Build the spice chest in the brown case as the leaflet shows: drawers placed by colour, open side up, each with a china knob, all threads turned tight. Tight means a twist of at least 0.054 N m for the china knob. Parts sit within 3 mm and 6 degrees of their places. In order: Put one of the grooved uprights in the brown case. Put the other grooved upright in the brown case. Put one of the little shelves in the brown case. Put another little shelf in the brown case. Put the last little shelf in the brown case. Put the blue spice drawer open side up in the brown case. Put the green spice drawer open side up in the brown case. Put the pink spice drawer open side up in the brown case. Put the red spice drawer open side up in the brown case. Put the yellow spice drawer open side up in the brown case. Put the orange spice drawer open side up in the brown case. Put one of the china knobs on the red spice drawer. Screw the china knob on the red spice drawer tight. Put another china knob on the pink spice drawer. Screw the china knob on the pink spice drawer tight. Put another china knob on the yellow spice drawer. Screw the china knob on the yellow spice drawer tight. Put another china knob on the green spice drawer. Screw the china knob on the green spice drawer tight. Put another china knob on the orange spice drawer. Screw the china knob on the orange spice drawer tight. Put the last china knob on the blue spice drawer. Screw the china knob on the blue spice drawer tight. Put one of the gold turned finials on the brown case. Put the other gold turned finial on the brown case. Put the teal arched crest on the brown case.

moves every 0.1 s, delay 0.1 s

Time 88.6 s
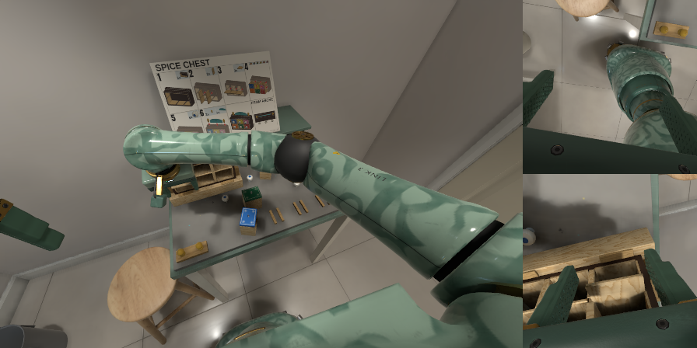C548 R441608330491597523406499465069e518555311 L419558269500600500596500526110e368515219 E484548

R500499500500500500460
R501500500500500500484
hold
hold
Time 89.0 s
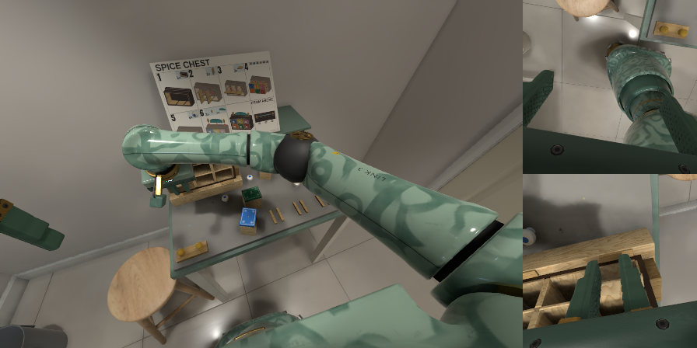C548 R441607330491597523406500465020e518555311 L419558269500600500596500526110e368515219 E484548

R500499501
R497499508
R495499514
R495500514
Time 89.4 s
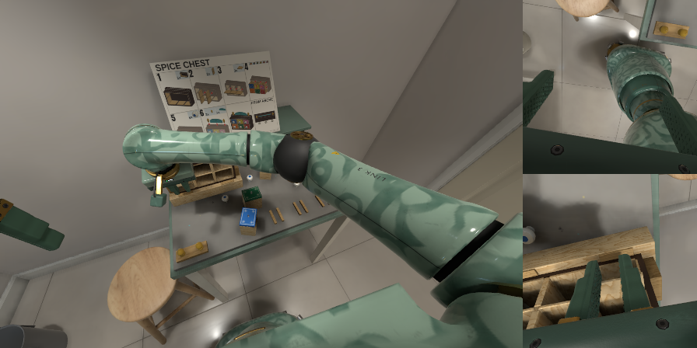C548 R440607331491597523406500465020e517555310 L419558269500600500596500526110e368515219 E484548

R496500511
R497499508
R498499506
R499499504
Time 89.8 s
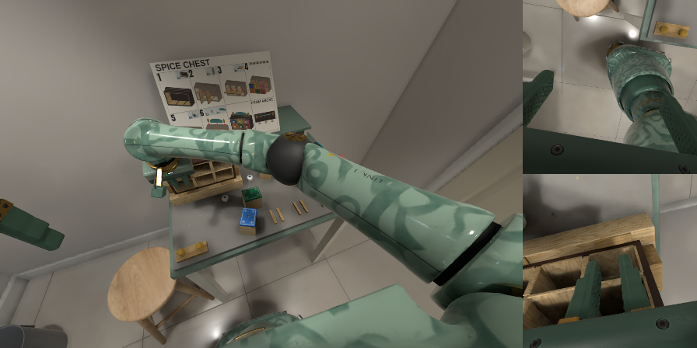C548 R439607336491597522406500465020e514554309 L419558269500600500596500526110e368515219 E484548

hold
hold
R500500501
R501500499
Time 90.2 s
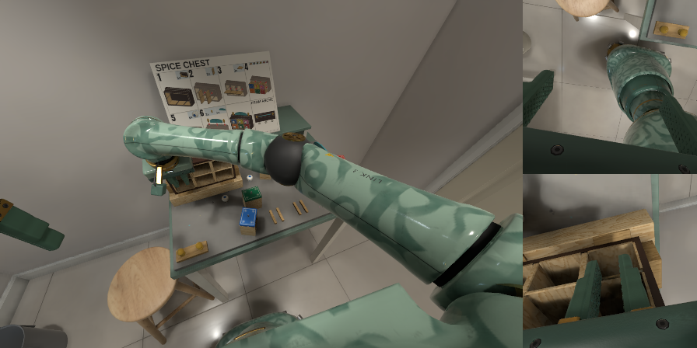C548 R438607337491597522406500465020e514554308 L419558269500600500596500526110e368515219 E484548

R505500489500499500500
R511500478500497500500
R520499475500491500500
R531498477499484500540
